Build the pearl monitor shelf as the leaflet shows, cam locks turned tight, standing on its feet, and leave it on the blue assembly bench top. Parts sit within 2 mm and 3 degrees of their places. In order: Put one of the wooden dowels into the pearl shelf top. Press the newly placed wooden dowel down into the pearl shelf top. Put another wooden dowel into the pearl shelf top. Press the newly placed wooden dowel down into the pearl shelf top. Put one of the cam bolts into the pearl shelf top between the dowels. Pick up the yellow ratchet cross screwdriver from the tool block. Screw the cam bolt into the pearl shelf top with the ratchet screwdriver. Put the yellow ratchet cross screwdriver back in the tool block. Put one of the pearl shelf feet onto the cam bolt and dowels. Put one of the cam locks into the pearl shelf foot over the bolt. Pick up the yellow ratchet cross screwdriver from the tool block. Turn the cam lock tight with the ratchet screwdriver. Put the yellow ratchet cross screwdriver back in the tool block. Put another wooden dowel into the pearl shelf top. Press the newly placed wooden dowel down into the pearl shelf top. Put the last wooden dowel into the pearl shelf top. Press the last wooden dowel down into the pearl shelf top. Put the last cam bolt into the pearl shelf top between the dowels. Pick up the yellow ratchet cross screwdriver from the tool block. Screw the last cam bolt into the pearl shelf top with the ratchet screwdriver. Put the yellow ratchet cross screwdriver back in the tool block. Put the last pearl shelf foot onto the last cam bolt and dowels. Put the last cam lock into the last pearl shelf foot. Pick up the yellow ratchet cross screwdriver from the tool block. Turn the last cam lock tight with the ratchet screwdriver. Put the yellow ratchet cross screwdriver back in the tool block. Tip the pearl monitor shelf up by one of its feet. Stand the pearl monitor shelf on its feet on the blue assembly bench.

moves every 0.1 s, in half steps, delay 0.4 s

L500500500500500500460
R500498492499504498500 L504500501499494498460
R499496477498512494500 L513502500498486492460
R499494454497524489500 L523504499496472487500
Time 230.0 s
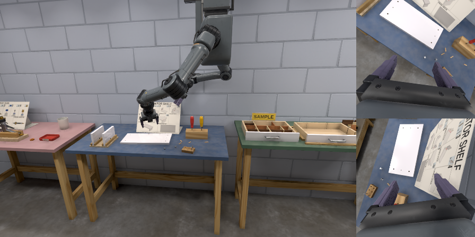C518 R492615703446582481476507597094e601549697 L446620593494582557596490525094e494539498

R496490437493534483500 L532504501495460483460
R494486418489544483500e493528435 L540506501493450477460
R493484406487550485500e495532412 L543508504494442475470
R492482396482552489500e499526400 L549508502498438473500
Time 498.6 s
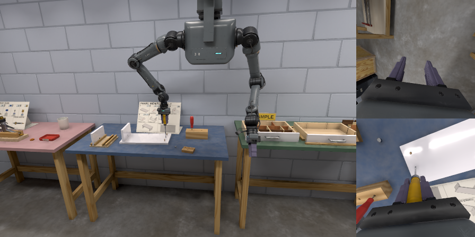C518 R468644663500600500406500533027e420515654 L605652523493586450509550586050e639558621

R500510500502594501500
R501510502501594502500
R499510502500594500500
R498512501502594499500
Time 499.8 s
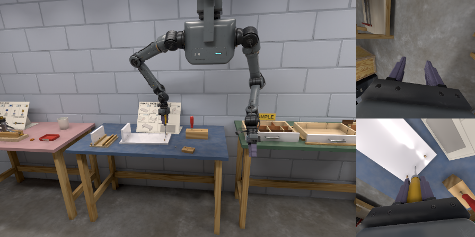C518 R468645662501600500577500564027e422513660 L605652523493586450509550586050e639558621

R502512499502594499500
R500510500502594499500
R502510499500594500500
R502510499500592500500
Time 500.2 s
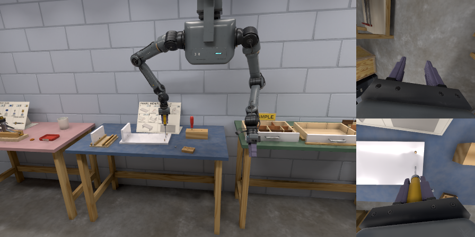C518 R468645662500600499600500499027e424512663 L605652523493586450509550586050e639558621

R502512499500538500500
R501512498502464499500
R501510498502422499500
R502510501500410500500
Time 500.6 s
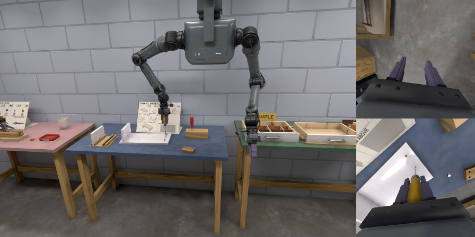C518 R468645662500600499576500435027e426511667 L605652523493586450509550586050e639558621

R502512501500408500500
R502512499502406499500
R502510499502406499500
R502510499502408499500
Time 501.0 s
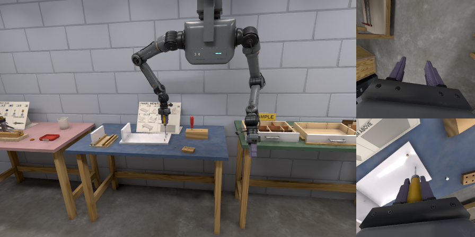C518 R468645662500600500591500459027e425511666 L605652523493586450509550586050e639558621

R501510502500408500500
R501512502500406500500
R500512500502406499500
R500512500502408499500
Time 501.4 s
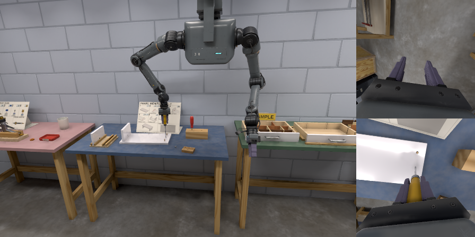C518 R468645662500600500596500527027e424512663 L605652523493586450509550586050e639558621

R500510500502408499500
R500510500502408499500
R499510502500408500500
R499512502500406500500
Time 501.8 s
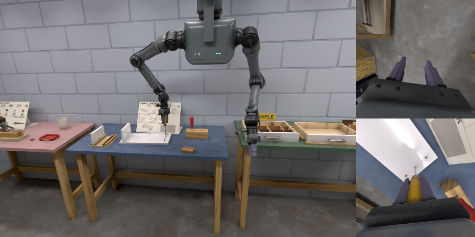C518 R468645662500600500556500583027e423513661 L605652523493586450509550586050e639558621

R500512500502406501500
R500512500502408501500
R501510502501408502500
R499510502500406500500
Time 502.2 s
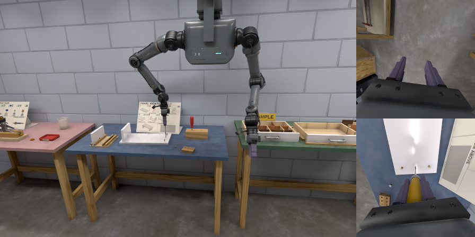C518 R468645663501600499489501599027e422513658 L605652523493586450509550586050e639558621

R498510501502408499500
R500510500502408501500
R498512501501408502500
R498510501501406502500
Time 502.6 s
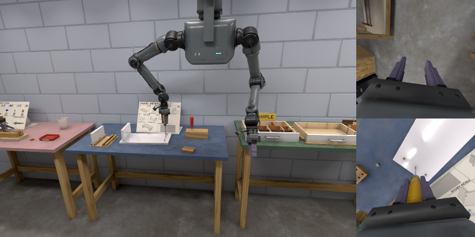C518 R468645663500600499427500569027e421514656 L605652523493586450509550586050e639558621

R499510498502406501500
R499510498502408501500
R498512501500408500500
R498510499500416500500
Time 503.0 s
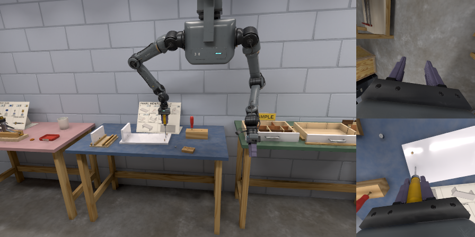C518 R468645663500600499400500506027e420515654 L605652523493586450509550586050e639558621

R499510498501450502500
hold
hold
R498510501500498500500
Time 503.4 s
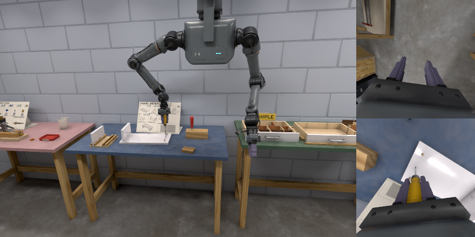C518 R468645663500600499420500441027e420516652 L605652523493586450509550586050e639558621

hold
hold
R500510500501510502500
R499510498502544501500
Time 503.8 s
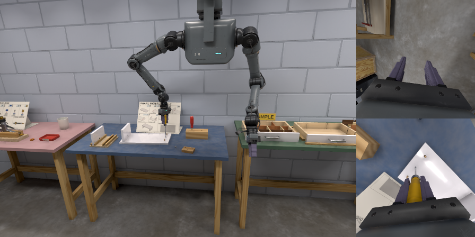C518 R468645662500600500429500430027e420516652 L605652523493586450509550586050e639558621

R499512498502576501500
R500510500501588502500
R500510500501592502500
R499510502500594500500
